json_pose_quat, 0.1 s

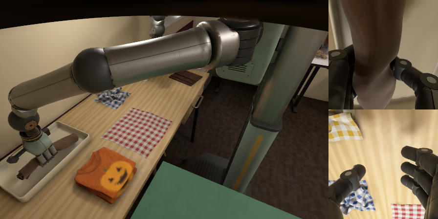R 529 -163 922, 15 -1 -99, -99 3 -15, 48, tips 0 -34 145, 23 32 146, 0 32 147, -23 32 146. L 647 557 838, 23 0 -97, 97 -1 23, 6, tips 0 13 144, 23 -10 146, 0 -11 146, -23 -9 146. Base. Camera 36 749 1446, 32 -70 -64, -91 -42 1
{"right": {"position": [0.529, -0.163, 0.922], "rotation": [0.048, -0.694, 0.716, -0.055], "gripper": 0.048, "thumb": [0.000, -0.034, 0.145], "index": [0.023, 0.032, 0.146], "middle": [0.000, 0.032, 0.147], "ring": [-0.023, 0.032, 0.146]}, "left": {"position": [0.647, 0.557, 0.838], "rotation": [0.081, 0.705, 0.700, 0.080], "gripper": 0.006, "thumb": [0.000, 0.013, 0.144], "index": [0.023, -0.010, 0.146], "middle": [0.000, -0.011, 0.146], "ring": [-0.023, -0.009, 0.146]}, "base": [0.000, 0.000, 0.000]}

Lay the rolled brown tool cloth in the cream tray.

{"right": {"rotation": [0.048, -0.694, 0.716, -0.054], "gripper": 0.049, "ring": [-0.023, 0.032, 0.147]}, "left": {"position": [0.648, 0.557, 0.830], "rotation": [0.067, 0.707, 0.701, 0.067], "gripper": 0.000, "thumb": [0.000, 0.010, 0.143], "index": [0.023, -0.010, 0.145], "middle": [0.000, -0.009, 0.145], "ring": [-0.023, -0.009, 0.145]}}
